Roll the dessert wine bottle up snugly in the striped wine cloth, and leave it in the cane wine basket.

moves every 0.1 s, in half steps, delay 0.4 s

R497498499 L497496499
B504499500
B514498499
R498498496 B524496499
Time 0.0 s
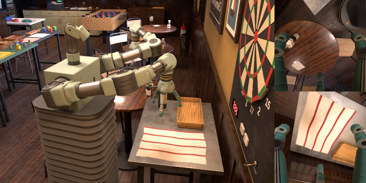C526 R534658534500600500532500595142t500418647i571541647m429541647e485602482 L497648690500600500468500405142t500582647i571459647m429459647e524605628

B528495499
B523495499
B512498499
L483496505
hold
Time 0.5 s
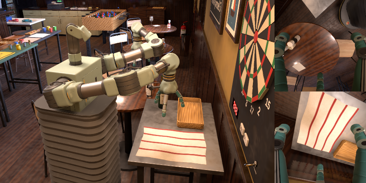C526 R539657531500600500532500595142t500418647i571541647m429541647e490602480 L502648687500600500468500405142t500582647i571459647m429459647e529605625

hold
hold
hold
hold
hold
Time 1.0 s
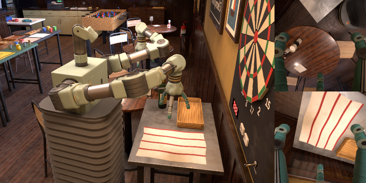C526 R542657529500600500532500595142t500418647i571541647m429541647e495601476 L505648685500600499468500405142t500582647i571459647m429459647e534605624

hold
hold
hold
hold
hold
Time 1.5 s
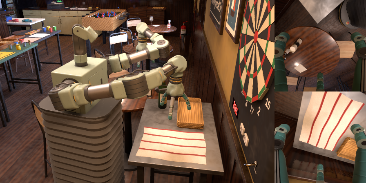C526 R544658527499600500533500594142t500418647i571541647m429541647e495602476 L508648683499600500467500406142t500582647i571459647m429459647e535605622

R489500489500498500500t500504500i497498500m503498500 L477492497500504504500
R476504484499494498500t500512500i490494500m510494500 L451486497498508512500
R464514472499486498500i490494500m510494500 L413476499497514519500
R458526461499480498500t500510499i491495499m509495499 L386468498496520526500
R453538450500474500500t500501501i498499501m502499501 L369462498494524533500
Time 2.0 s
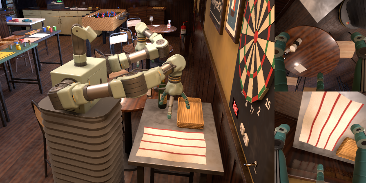C526 R544658528500600500532500595142t500419647i570540647m430540647e495602476 L507648684499600500467500406142t500582647i571459647m429459647e534605622

R449548441501472502500t500508502i486492502m514492502 L366460495492526538500
R448552437501470502500t500499500i498499500m502499500 L365456493492524542500e491492525
R445554436501468502500t500500499 L367454493492522544500e493500525
R445552436500468500500t500498499i502501499m498501499 L369450492491520547500
R443552437500468500500t500511501i486492500m514492500 L371448491491518547500
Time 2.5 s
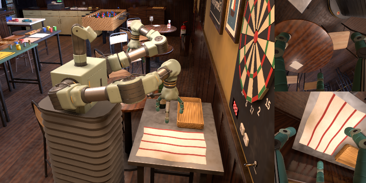C526 R537663521501600499521500598122t500431647i559534647m441534647e492603468 L487643684484599498457491410142t500582647i571459647m429459647e532601626

R443552437500468500500t500502499i501501499m499501499 L379446490492514549500
R444554439500468500500t500500499 L384444488492512549500
R446552438500468500500i509505499m491505499 L395440487491510551500
R448552437500468500500t500498500 L402438484491506551500e504546524
R450546443501470502500 L413436484491504551500
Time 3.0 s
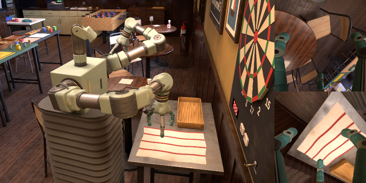C526 R525675507500600500496500600099t500439648i548528648m452528648e484611450 L457633682451587497450469419142t500582647i571459647m429459647e530601635

R458540450500474500500 L421434481493500551500
R465530463500480500500 L430434482493498551500
R475522471500486500500 L438434480495496550500
R484512483 L448434480495494550500
L458434478495492550500
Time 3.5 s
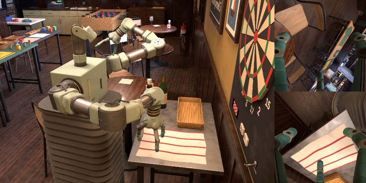C526 R516685495500600500476500597116t500434647i557533647m443533647e476616440 L439621680425566496459449424142t500582647i571459647m429459647e530608640

L469434478495490550500
L476434478497488549500
R497498499 L484434476497486549500
L492436475498484548500
L501436476498482546500e478576526
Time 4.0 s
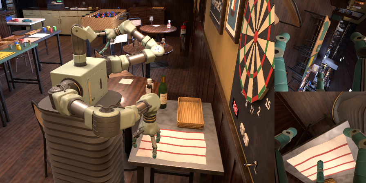C526 R512689491500600500468500595116t500434647i557533647m443533647e471618435 L427605675406533489486435426142t500582647i571459647m429459647e529624648

L509438475498482546500e477574523
L516440476498482546500e474574522
L522442476498480548500e469576524
L527444476500480548500e463576526
L533448475500480546500
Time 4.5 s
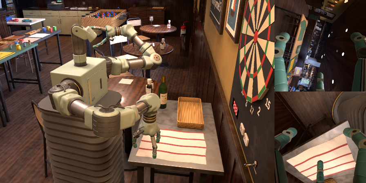C526 R512689491500600500469500595116t500434647i557533647m443533647e471618435 L425593671402502479514433427142t500582647i571459647m429459647e525637653

L538450476500480546500
L544452475500478546500
L550454475501478545500
L555458475501478545500
L559462475501478545500
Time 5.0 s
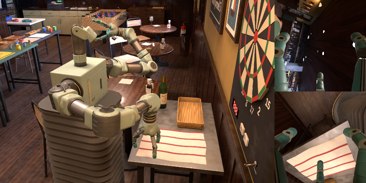C526 R512689491500600500469500595116t500434647i557533647m443533647e471618435 L433580665412467465548444432142t500582647i571459647m429459647e517654660

L564464476501478545500
L570468475501478545500
L574472476501478545500
L579476476501476545500
L581482477501476545500
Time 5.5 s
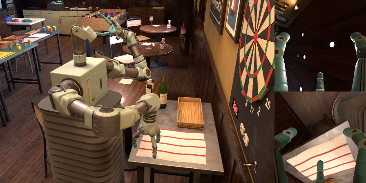C526 R512689491500600500469500595116t500434647i557533647m443533647e471618435 L445571660434442453573464442142t500582647i571459647m429459647e506667665

L586488477503476544500e438538517
L590494478503476544500e438536517
L597502477506476545500e437532515
L601510477506474545500
L606520480508474544500
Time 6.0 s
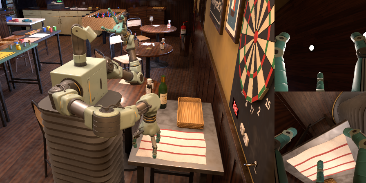C526 R512689491500600500469500595116t500434647i557533647m443533647e471618435 L461566656460427444588488453142t500582647i571459647m429459647e496674669

L608532483509472542500
L611548486512472540500
L612562488515472537500
L609578491518474534500
L604588494521474530500
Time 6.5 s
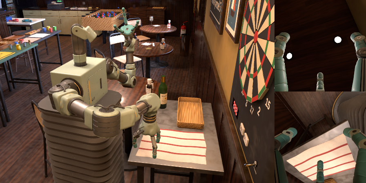C526 R512689491500600500469500595116t500434647i557533647m443533647e471618435 L486569651499422437593522472142t500582647i571459647m429459647e480682673

L593600500525476524500
L583608502528478521500
L574616506530480516500
L564620508533480512500e464516496
L554624510535482507500
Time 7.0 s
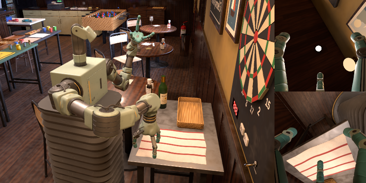C526 R512689491500600500469500595116t500434647i557533647m443533647e471618435 L508583649526432431590544491142t500582647i571459647m429459647e469686674

L547628513538484504500
L538632514539486501500
L530634516541488500500
L524636516542488498500
L518636518543490495500
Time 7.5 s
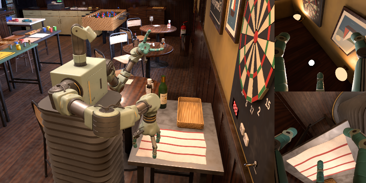C526 R512689491500600500469500595116t500434647i557533647m443533647e471618435 L523609651542452423585551514142t500582647i571459647m429459647e460690672

L512636519543490493500
L508636520544492492500
L502638521546492492500
L500638522547494489500
L497638523547496487500e468490507
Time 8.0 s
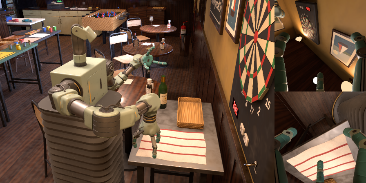C526 R512689491500600500469500595116t500434647i557533647m443533647e471618435 L530638654549474417583543535142t500582647i571459647m429459647e451691673

L492636523547496487500e474492504
L490634522547496487500
L487626521544498486500
L488602518537498489500
L488576514528500490500
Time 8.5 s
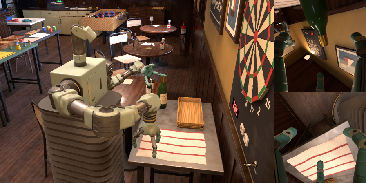C526 R512689491500600500469500595116t500434647i557533647m443533647e471618435 L531671660552500415584520551142t500582647i571459647m429459647e442688675

L492544508517500495500
hold
hold
L497498499
hold
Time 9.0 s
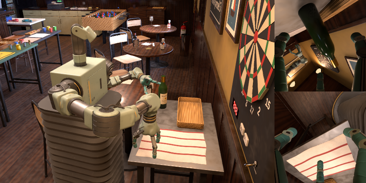C526 R512689491500600500469500595116t500434647i557533647m443533647e471618435 L529691663554516417584502555142t500582647i571459647m429459647e438687676

hold
hold
hold
R495496498 L497494497
L495494498
L495494498
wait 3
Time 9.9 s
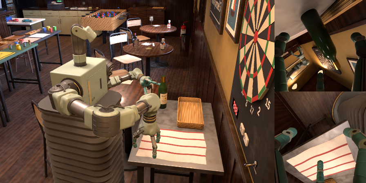C526 R512689491500600500469500595116t500434647i557533647m443533647e471618435 L529692663554517417584500555142t500582647i571459647m429459647e437687676

L506498484t500493500i494503500m506503500
L517500469t500491502i495503502m505503502
L532504446t500488504i484509505m516509505
L541506431t500498499i497502499m503502499
L546506422t500501498i500500498m500500498e533540465
L546506422i504498497m496498497
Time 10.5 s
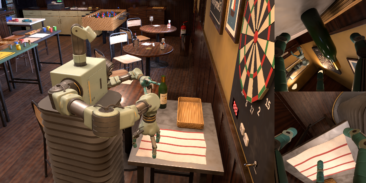C526 R512689491500600500469500595116t500434647i557533647m443533647e471618435 L530692662554517417584500555138t500576647i567461647m433461647e437688675

L540504434t500499499i500500498m500500498
L529504449t500492502i489507502m511507502
L516500470t500479502i473516502m527516502
Lt500500499i501499500m499499500
Lt500506498
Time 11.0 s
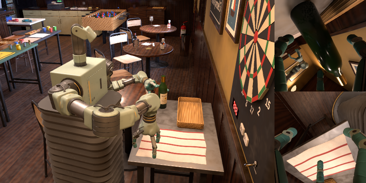C526 R512689491500600500469500595116t500434647i557533647m443533647e471618435 L538694648554517417584500554131t500574647i563463647m437463647e442694670

Li516491497
Li507496498m493496498
hold
Lt500478502i487508502m514508502
Lt500474502i483510502m517510502
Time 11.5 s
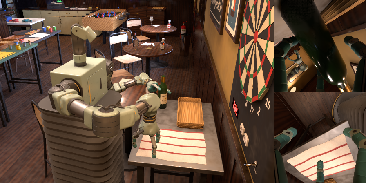C526 R512689491500600500469500595116t500434647i557533647m443533647e471618435 L541695643554517417584500555119t500569647i558466648m443467648e445696667

Lt500475502i483510502m517510502
Lt500476499i486508500m512507500
Lt500476497i488508499m509505499
Lt500476496i485511499m507505498
Lt500475494m508507498
